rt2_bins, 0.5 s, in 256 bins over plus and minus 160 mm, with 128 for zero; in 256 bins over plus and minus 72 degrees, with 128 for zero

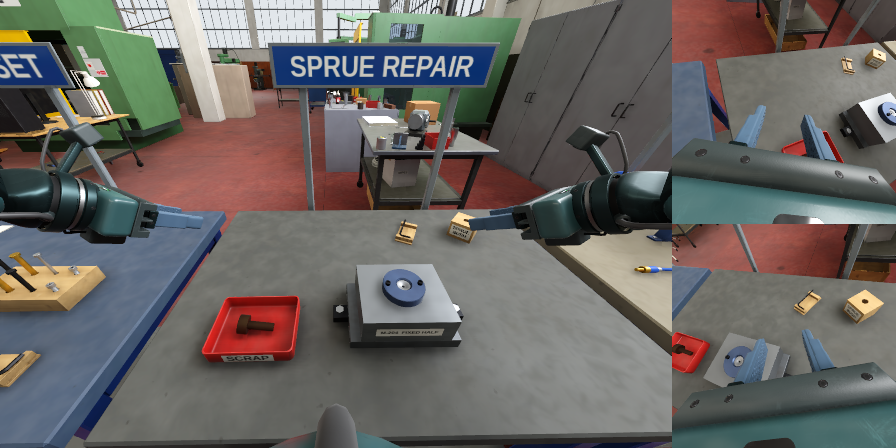R 444 -265 227, 70 37 -61, 47 -88 1, 50. L 443 265 232, 71 -37 -60, -47 -88 -1, 50. Base. Head 0 34. Camera 118 0 442, 82 0 -57, 0 -100 0

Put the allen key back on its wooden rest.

1 128 128 128 128 128 128 140 128 128 128 128 128 128 138 128 128 128 128 128
